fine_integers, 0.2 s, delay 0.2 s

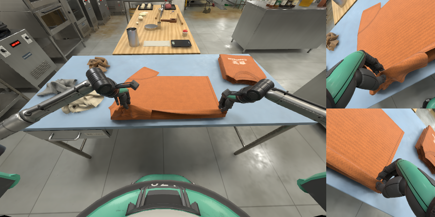R 465 -323 862, -18 0 -98, 98 2 -18, 0, tips 17 46 122, 21 60 126, 3 56 124, -12 52 122, -27 54 109. L 451 182 910, -19 -1 -98, -98 -1 19, 0, tips 17 -42 123, 21 -58 126, 4 -57 125, -12 -52 122, -28 -54 109. Base. Head 0 48. Camera 112 0 1336, 61 0 -79, 0 -100 0
46476,-32336,86202,-21024,-21490,1889,0,1652,4621,12182,2101,5976,12596,343,5551,12444,-1220,5190,12161,-2726,5409,10905,45139,18183,91018,21310,-21122,-1928,46,1650,-4248,12277,2102,-5850,12580,418,-5737,12474,-1238,-5165,12171,-2791,-5405,10898,0,0,0,-4,8378

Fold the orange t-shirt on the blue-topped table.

48725,-32350,86077,-20493,-20941,2850,0,1762,5821,11682,2011,4664,12103,392,5130,12259,-1221,5184,12162,-2718,5405,10906,50547,18155,90198,20867,-20510,-2842,0,1753,-5627,11730,2022,-4632,12145,441,-5260,12265,-1239,-5155,12171,-2784,-5401,10899,15,-3,-1,-11,8374
